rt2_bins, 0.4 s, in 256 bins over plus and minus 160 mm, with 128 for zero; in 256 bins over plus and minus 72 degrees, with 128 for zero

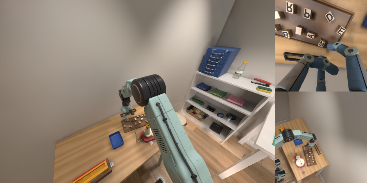R 542 -61 65, 0 0 -100, 42 91 -1, 36, tips 0 28 102, 21 12 146, -21 12 146. Base. Camera 47 161 707, 68 -46 -57, -56 -83 0

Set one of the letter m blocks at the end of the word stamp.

0 125 123 114 128 127 127 191 128 128 127 128 128 128 128 128 128 128 128 128
